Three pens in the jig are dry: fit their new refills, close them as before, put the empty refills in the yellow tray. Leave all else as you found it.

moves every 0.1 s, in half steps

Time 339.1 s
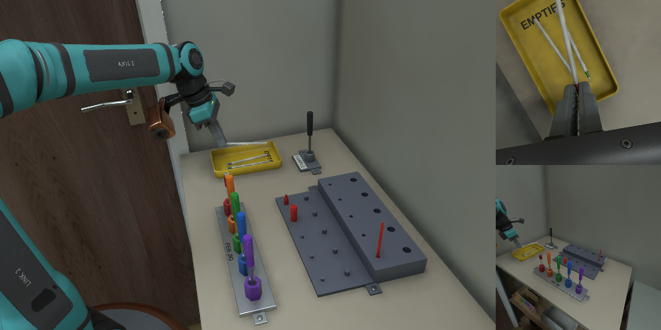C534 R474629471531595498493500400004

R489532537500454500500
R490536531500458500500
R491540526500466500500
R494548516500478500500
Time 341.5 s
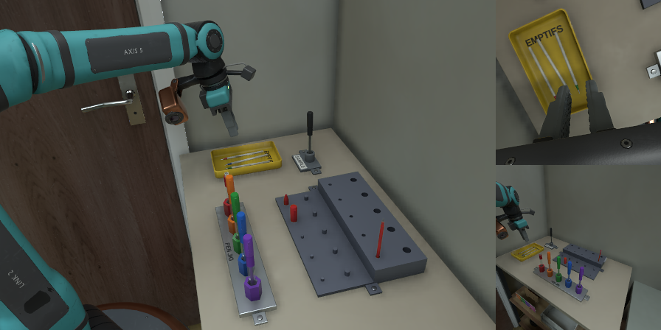C534 R484615463521598500499501400018

R575418395500548514500
R580434389501550512500
R584456384501552509500
R586472382501552509500
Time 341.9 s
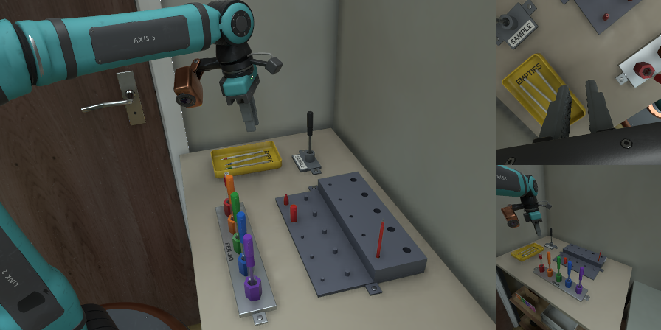C534 R497605446514599497473501404018

R586488380502554506500
R586496380502554506500
R586502380502554506500
R586502380502554506500
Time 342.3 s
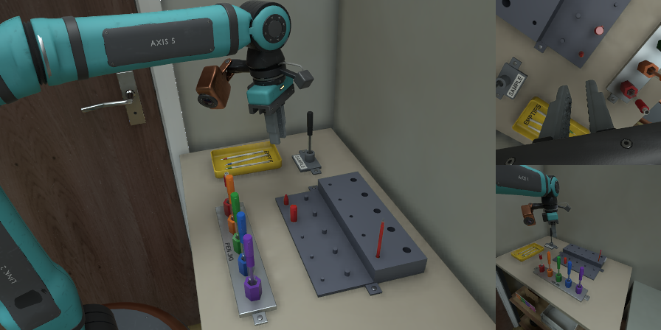C534 R510604428508600495447501415018

R589504380503554505500
R588502379502554503500
R588504379502554503500
R586504380502554503500
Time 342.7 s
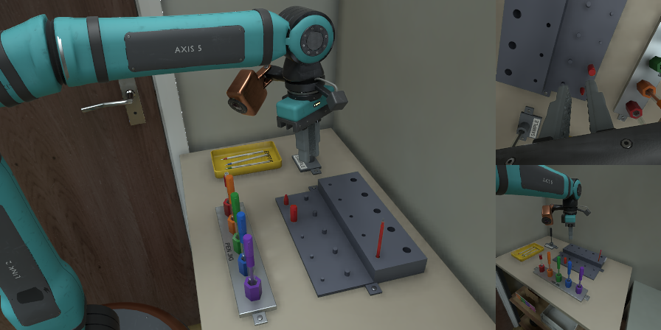C534 R524604410504600496425500434018

R589504380504554502500
R588504379504554502500
R588504379504554502500
R586506382505552504500
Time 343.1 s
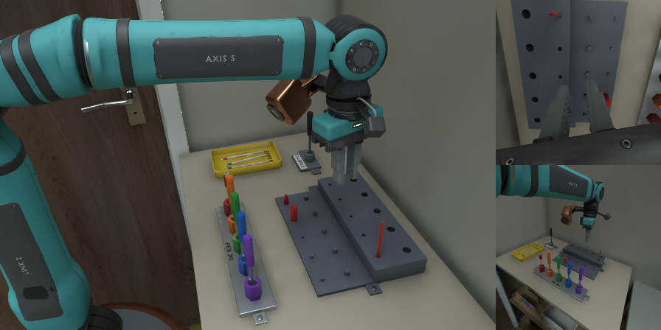C534 R537605391501600498409500458018

R578516393504548502500
R567526408504542502500
R545534436502530499500
R528536460502518499500
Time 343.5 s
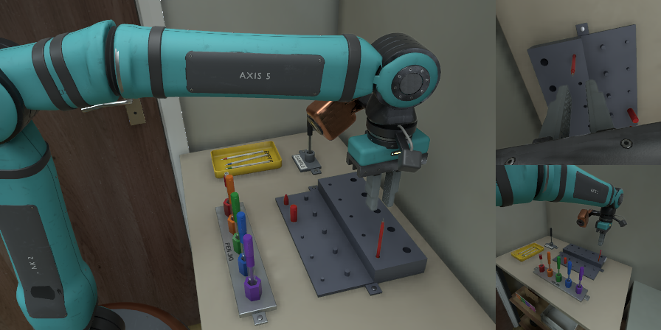C534 R547609377500600500402500478018

R512526482
hold
hold
hold
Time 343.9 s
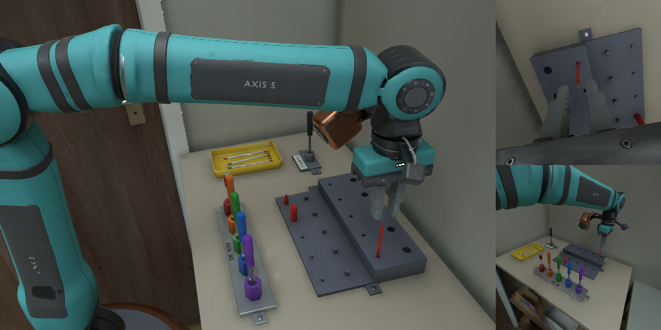C534 R549612376500600500402500480018

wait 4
R497498502
hold
hold
R498506501
R500516503
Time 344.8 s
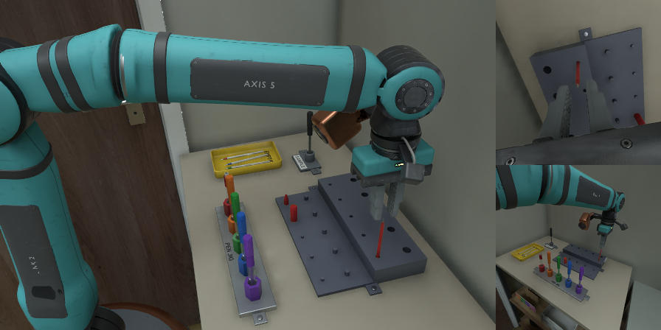C534 R548612376500600500402500480018

R500528503
R497534502
R497532502
R497528500
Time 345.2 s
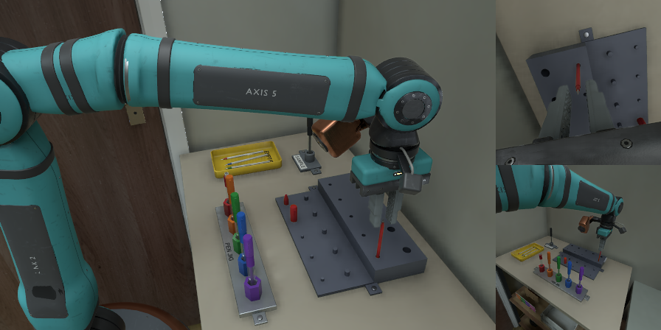C534 R548617376500600500402500480018

R497518500
hold
R498502501
R498498501500500500488
